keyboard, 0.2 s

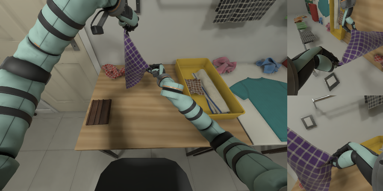R 26 352 432, -75 36 56, 55 -12 82, 0, tips 13 36 103, 17 43 105, 3 44 104. L -70 168 445, -35 61 71, -94 -24 -25, 0, tips 12 -45 100, 18 -47 105, 4 -43 103. Base. Head 0 46. Camera 550, 0 81 59, 100 0 0

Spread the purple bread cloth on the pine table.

R> d12 r6 w2 k1 l4 L> a2 f4 w2 k2 q4 l5
